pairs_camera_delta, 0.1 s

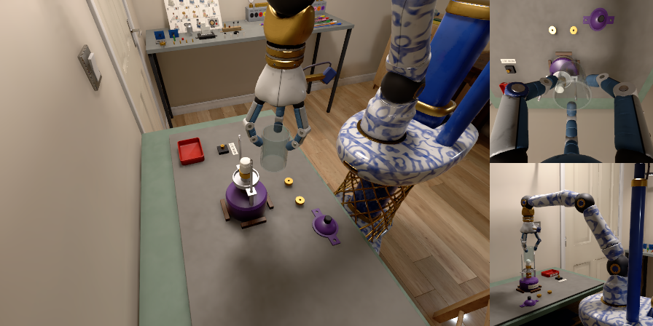R 63 -54 478, 1 71 70, -22 68 -70, 51, tips 0 -32 146, 29 17 146, -30 18 146. Base. Camera 567, -2 -71 -70

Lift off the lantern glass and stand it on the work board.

position x=+17 y=+42 z=-8 rotation rx=+0.0 ry=+0.1 rz=-0.2 grip=-15 thumb thumb_x=+0 thumb_y=+15 thumb_z=-5 index index_x=-18 index_y=-10 index_z=-7 middle middle_x=+19 middle_y=-11 middle_z=-7 | base forward=+0 left=+0 turn_left=+0.0
